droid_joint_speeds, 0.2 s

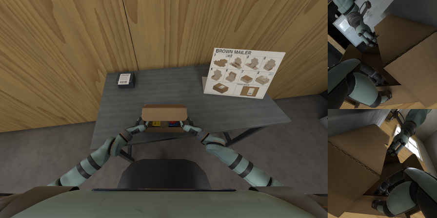R joints -3 39 -38 115 22 9 -79, 391 -112 909, 99 13 -11, -11 98 19, 4, tips 12 30 104, 20 45 104, 4 49 104. L joints -5 37 -37 115 -160 -8 110, 391 110 909, 99 -12 -10, 10 98 -19, 4, tips 11 -32 103, 16 -47 104, 4 -50 104. Torso joints 307. Base. Head 0 53. Camera 97 0 1424, 55 0 -83, 0 -100 0

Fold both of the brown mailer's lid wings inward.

[0.00, 0.00, 0.00, 0.00, 0.00, 0.00, 0.00, 0.78, 0.004, -0.045, 0.001, -0.001, 0.048, 0.005, 0.000, 0.038, 0.000, 0.00, 0.00, 0.00, 0.00, 0.00, 0.00, 0.00, 0.77, -0.001, 0.054, 0.006, 0.000, -0.043, 0.005, 0.000, -0.038, 0.005, 0.000, 0.000, 0.000, 0.00, 0.00, 0.00]
